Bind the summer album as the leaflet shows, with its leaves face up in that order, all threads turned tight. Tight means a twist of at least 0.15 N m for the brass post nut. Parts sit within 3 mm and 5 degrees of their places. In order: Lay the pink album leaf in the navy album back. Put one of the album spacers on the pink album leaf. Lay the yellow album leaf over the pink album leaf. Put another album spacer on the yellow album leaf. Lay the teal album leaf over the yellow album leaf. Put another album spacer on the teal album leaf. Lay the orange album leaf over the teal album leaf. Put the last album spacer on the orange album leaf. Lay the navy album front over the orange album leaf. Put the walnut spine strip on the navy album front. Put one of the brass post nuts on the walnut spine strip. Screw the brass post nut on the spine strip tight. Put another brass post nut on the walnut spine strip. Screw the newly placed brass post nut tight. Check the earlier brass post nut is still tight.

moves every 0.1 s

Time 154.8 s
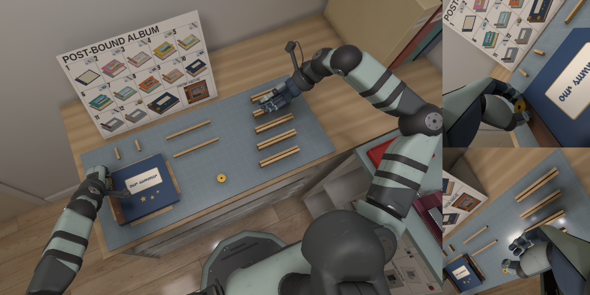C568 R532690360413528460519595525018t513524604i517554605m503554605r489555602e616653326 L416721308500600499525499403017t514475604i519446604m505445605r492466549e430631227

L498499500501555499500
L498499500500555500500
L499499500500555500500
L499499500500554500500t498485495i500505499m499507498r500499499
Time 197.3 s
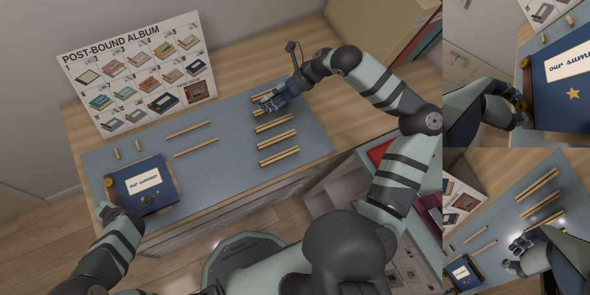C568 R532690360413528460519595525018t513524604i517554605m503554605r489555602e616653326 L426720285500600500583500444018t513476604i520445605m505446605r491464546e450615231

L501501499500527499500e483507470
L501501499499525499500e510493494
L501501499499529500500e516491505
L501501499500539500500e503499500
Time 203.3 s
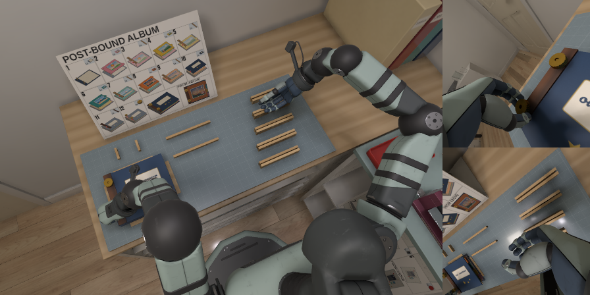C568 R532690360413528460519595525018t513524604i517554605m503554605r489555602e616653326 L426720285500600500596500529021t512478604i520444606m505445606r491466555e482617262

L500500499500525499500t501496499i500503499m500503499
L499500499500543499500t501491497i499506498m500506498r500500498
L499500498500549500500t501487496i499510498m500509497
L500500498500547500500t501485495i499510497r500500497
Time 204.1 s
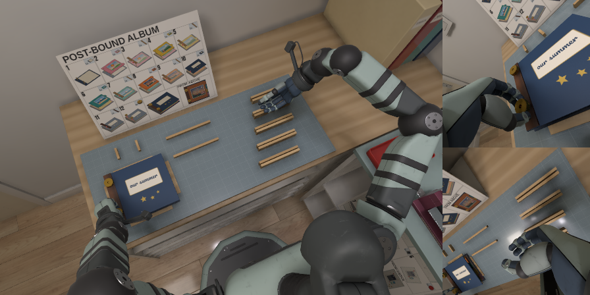C568 R531689360413528460519595525018t513524604i517554605m503554605r489555602e616653326 L426720285500600500559500419018t513476604i520444605m505447605r491466551e460611236

L500500499500549500500t500486496i499508498m500506498r500500498e479510502
L500499499501552500500t500485495i499509497m500507497r500499498e477514509
L500499499501554500500r500499498
L500499499500554500500r500499498
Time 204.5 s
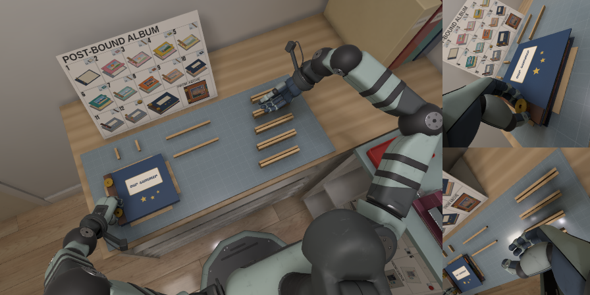C568 R532690360413528460519595525018t513524604i517554605m503554605r489555602e616653326 L426721285500600500486500401018t513476604i520445605m505447605r491465549e450617236

L500499499500554500500
L500499500500555500500
L500499500500555500500
L500499499500554500500
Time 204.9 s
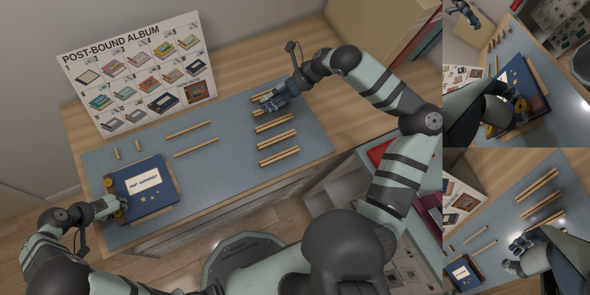C568 R532690360413528460519595525018t513524604i517554605m503554605r489555602e616653326 L425721285500600500423500436018t513476604i520444605m505447605r491465548e440626243

L500499499500553500500
L500499499499554500500
L500499499499554500500r500499499
L500499500500554500500
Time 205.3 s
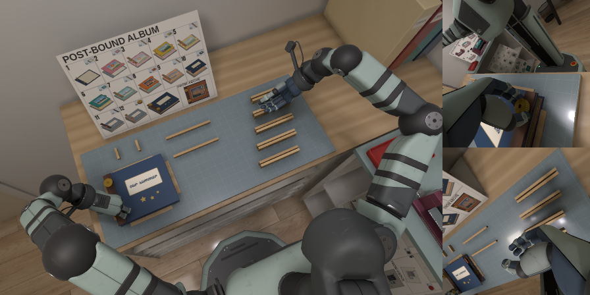C568 R532690360413528460519595525018t513524604i517554605m503554605r489555602e616653326 L426721286500600500403500524018t512475603i520444605m505446605r491465547e439634256

L500499500500552500500
L500499499499535501500
L500499499499514501500
hold
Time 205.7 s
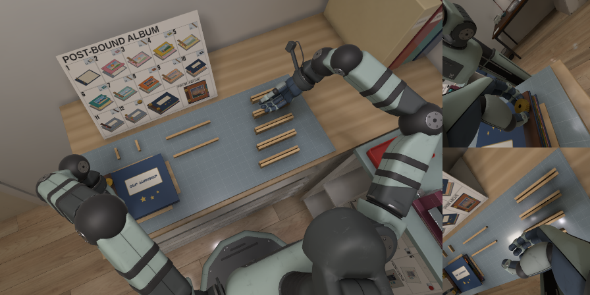C568 R532690360413528460519595525018t513524604i517554605m503554605r489555602e616653326 L426721286500600500428501570018t512475603i520444605m505445605r491464547e447638268

hold
L500499499500495501500t502489497i499509498
L500498499500488501500t501495499i499503499m500503499
L499498499501470501500t501500500i500499500m500499500
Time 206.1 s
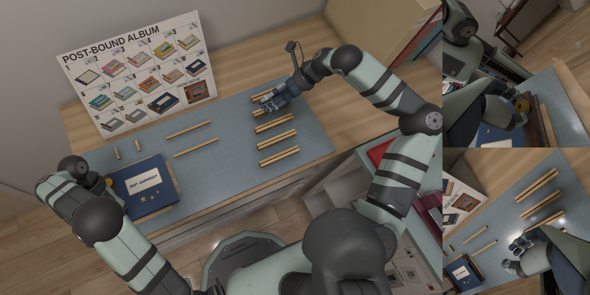C568 R532690360413528460519595525018t513524604i517554605m503554605r489555602e616653326 L426721286500600499425500566018t511475604i520444605m505445605r491464547e446637266

L499499499501453501500t501500500
L500499498500446500500t501501500i500499500
L501499498500444500500t501501500i500499500m500500499e488484462
L501499499500445500500t500502500i500497500m500499499
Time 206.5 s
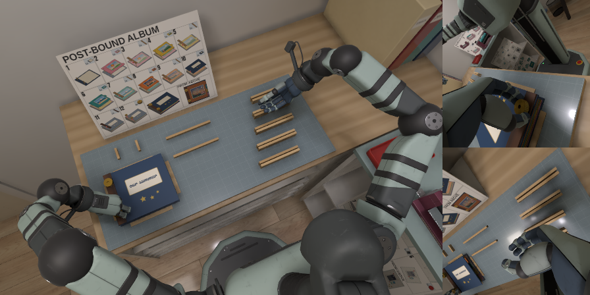C568 R531690360413528460519595525018t513524604i517554605m503554605r489555602e616653326 L425720285500600500400500493022t511477604i520442605m505442606r491464547e438631250

L501500500500446500500t500503500i500497500m500499499
L501500499500446500500i500498500
L501499499500446501500i500501500
L501499499500446501500t501502500i500501500m500499500r500501503
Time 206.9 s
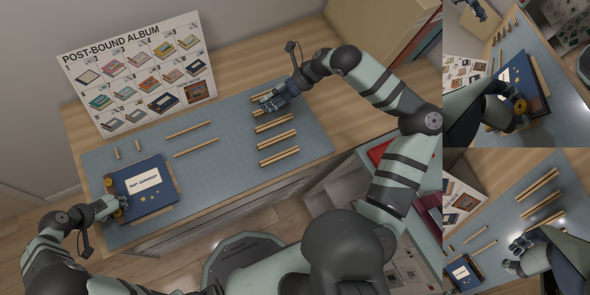C568 R531690360413528460519595525018t513524604i517554605m503554605r489555602e616653326 L425721285500600500438500421026t511479604i520440605m505441605r491464547e442622238

L502499498500447501500r500502505e525481494
L501499499500446501500i500499500r500502506e533482509
L501500500500447501500r500501505e543486529
L501500500500449500500t500501501r500500504e549491538
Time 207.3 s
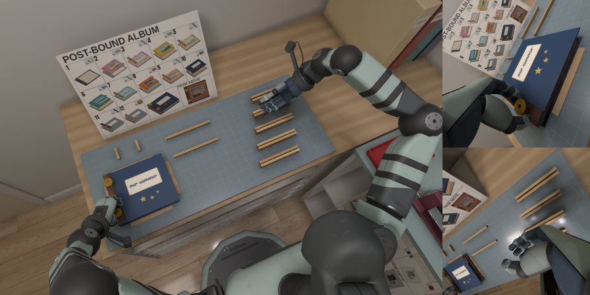C568 R532690360413528460519595525018t513524604i517554605m503554605r489555602e616653326 L426721285500600499516499401028t512481604i520440605m505440605r491466553e457614241

L501500499501451500500
L500499499501454501500
L500500499500456501500e556507532
L501500499500456500500t501500500e543507520
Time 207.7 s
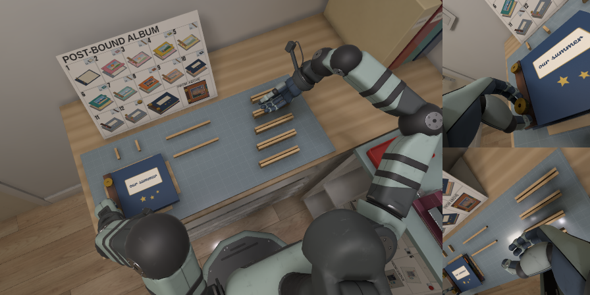C568 R532690360413528460519595525018t513524604i517554605m503554605r489555602e616653326 L426721285500600499576500435029t512481605i520439605m505440605r491466555e481614257

L500499499500454500500e529506512
L499499499500453501500e512505508
L499499500500450501500e492505507
L499499500501449501500e485507511
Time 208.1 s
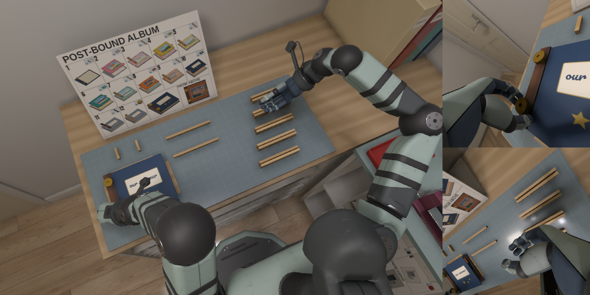C568 R532690360413528460519595525018t513524604i517554605m503554605r489555602e616653326 L426720285500600499600500501029t513481605i520439605m505440605r491466555e486616260

L500500500501466500500
L500500499500487500500
hold
hold
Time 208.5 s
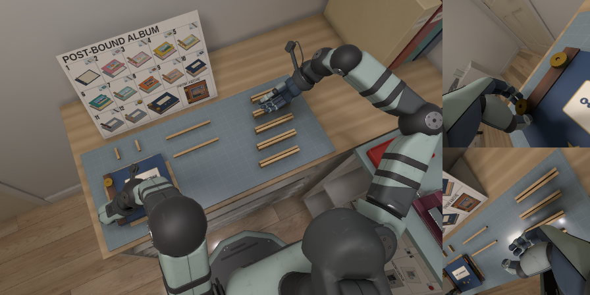C568 R532690360413528460519595525018t513524604i517554605m503554605r489555602e616653326 L426720285500600500595500532029t513481605i520439605m505440605r491466555e484618263

Lt500498500i500501500m500501500
L499500500500501499500t500495500i500505500m500504500
Lt500495500
L500500499500502500500t500495500i500505500m500504500
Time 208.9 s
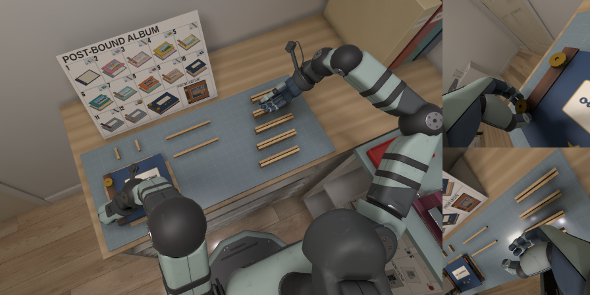C568 R532690360413528460519595525018t513524604i517554605m503554605r489555602e616653326 L426720285500600500595500531023t513478605i520443605m505443605r491466555e484618263

L500500498501504500500t499500500i500504500m500504500
L500500498501510500500t500495498i499502499m500501499
L500500498500527500500t501488496i499505498m500504498r500500498
L500500499500544499500t502483494i498508497m500505497
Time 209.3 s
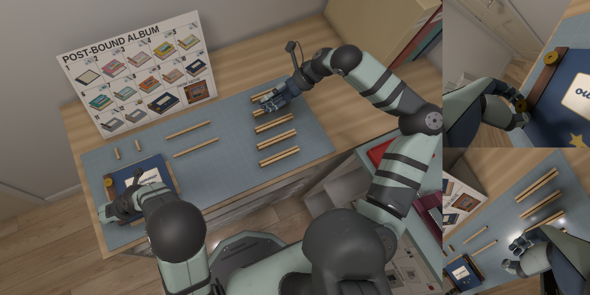C568 R532690360413528460519595525018t513524604i517554605m503554605r489555602e616653326 L426721285500600500600500510019t513476604i520444605m505445604r491466555e484616260

L500500499500549499500t501485495r500500498
L499499499501547500500t501488497m500505499r500500498
L499499499501545500500t501490497i499508498m500504499r500500498
L500500499500544500500r500500498e459498463
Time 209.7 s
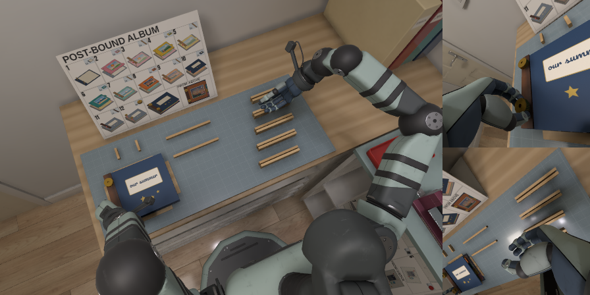C568 R532690360413528460519595525018t513524604i517554605m503554605r489555602e616653326 L426721285500600500582500442018t513475604i520444605m505446604r491466552e467611243

L500500499500545500500t501491498i500507499m500503499r500500498e471503478
L500500500500547500500r500500498e475507490
L500499500500549500500t500489497i499508498m499504499r500499498e471511492
L501499500500552500500t500490497i499507498m500503499r500499498
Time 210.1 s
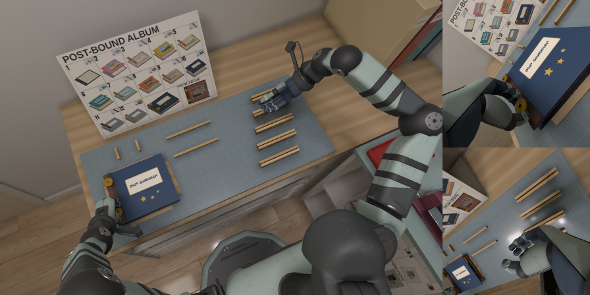C568 R532690360413528460519595525018t513524604i517554605m503554605r489555602e616653326 L426721285500600500525500403018t513475604i520444605m505446604r491465550e455613236

L500499499501554500500r500499498
L500499499501555499500t502488497i499507498m500504499r500499498
L500499499500554500500t502486496i499508498m500505498
L501499500500554500500i499509497
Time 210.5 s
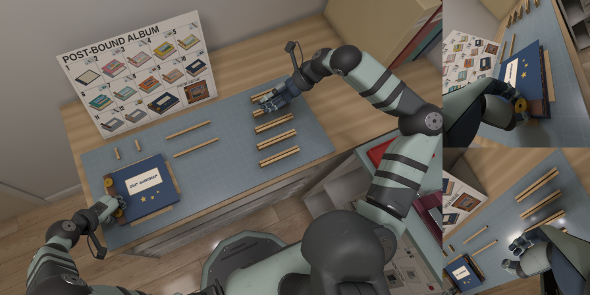C568 R531690360413528460519595525018t513524604i517554605m503554605r489555602e616653326 L425721285500600500454500411018t513475604i520444605m505446605r491464547e442621235

L501499500500554500500t501485495i499510497m500506498
L501499499500554500500
L501499499500554500500
L501499499500554500500
